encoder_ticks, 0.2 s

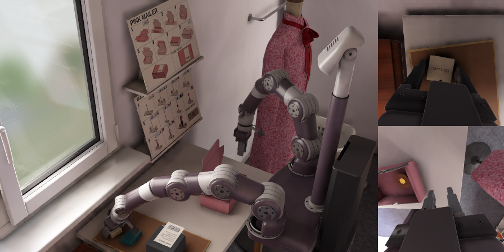R joints 24 20 43 88 10 32 -40, 403 -321 874, 0 10 -99, 13 -99 -10, 30. L joints 18 70 26 34 27 30 -51, 664 329 778, 42 -10 -90, -22 -98 0, 70. Torso joints 702. Base. Camera -304 1244 2151, 45 -70 -55, -84 -54 0
2325,2275,2534,3047,2159,2416,1593,30,2249,2845,2343,2438,2351,2386,1463,70,702,0,0,2048

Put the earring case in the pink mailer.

2325,2275,2534,3047,2159,2416,1593,30,2248,2845,2342,2438,2349,2386,1465,67,702,0,0,2048
